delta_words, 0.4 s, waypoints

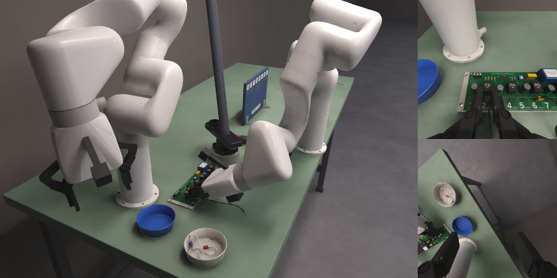R -202 367 486, 13 99 -3, -85 9 -52, 89. L -27 556 747, -74 55 39, 47 0 88, 16. Camera 594, 0 47 89, 100 0 0

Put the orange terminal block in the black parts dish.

L right 0 close 16
